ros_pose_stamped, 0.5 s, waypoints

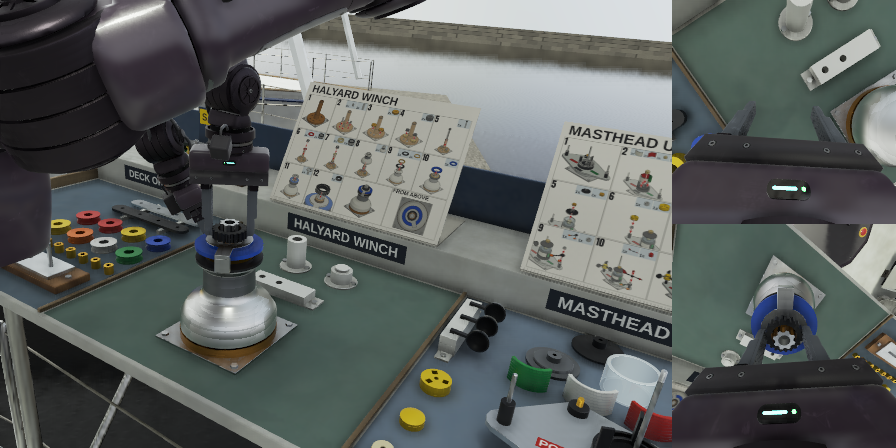R 432 -69 189, 0 0 -100, -61 79 0, 51. L 570 95 83, 34 -25 -91, -60 -80 -1, 80. Base. Camera -148 -561 501, 82 44 -37, 50 -86 8
right_pose: {position: {x: 0.4322, y: -0.0686, z: 0.1888}, orientation: {x: -0.321, y: 0.947, z: 0.000, w: 0.002}}
right_gripper: {position: 0.0509}
left_pose: {position: {x: 0.5705, y: 0.0955, z: 0.0830}, orientation: {x: 0.925, y: -0.312, z: 0.207, w: 0.067}}
left_gripper: {position: 0.0800}
base: {forward: 0.0000, left: 0.0000, turn_left: 0.000}

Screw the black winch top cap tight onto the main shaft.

right_pose: {position: {x: 0.4326, y: -0.0698, z: 0.1883}, orientation: {x: -0.086, y: 0.996, z: -0.001, w: 0.001}}
right_gripper: {position: 0.0628}
left_pose: {position: {x: 0.5706, y: 0.0952, z: 0.0830}, orientation: {x: 0.925, y: -0.312, z: 0.206, w: 0.066}}
base: {forward: -0.0001, left: 0.0000, turn_left: 0.000}
